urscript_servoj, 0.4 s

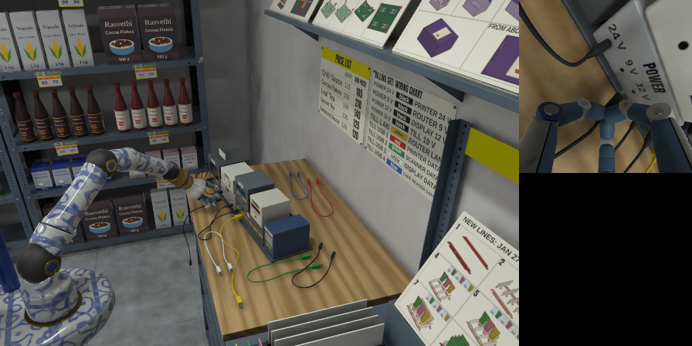R joints -39 51 -6 73 -47 27 134, 698 331 883, 68 -1 -73, 36 -87 34, 0, tips 0 -8 134, 5 4 132, -8 7 135. Torso joints 478. Base. Camera 238 -1099 1790, 38 80 -46, 90 -43 -2
servoj([-0.6863, 0.8970, -0.1129, 1.2815, -0.8222, 0.4739, 2.3474])
rq_move(254)
set_thumb([0.000, -0.008, 0.134])
set_index([0.005, 0.004, 0.132])
set_middle([-0.008, 0.007, 0.135])
set_torso([0.478])
set_base([0.000, 0.000, 0.0000])

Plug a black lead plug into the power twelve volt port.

servoj([-0.6319, 0.9087, -0.0628, 1.2390, -0.7803, 0.5114, 2.2834])
rq_move(255)
set_thumb([0.000, 0.004, 0.125])
set_index([-0.006, -0.003, 0.123])
set_middle([0.006, -0.003, 0.122])
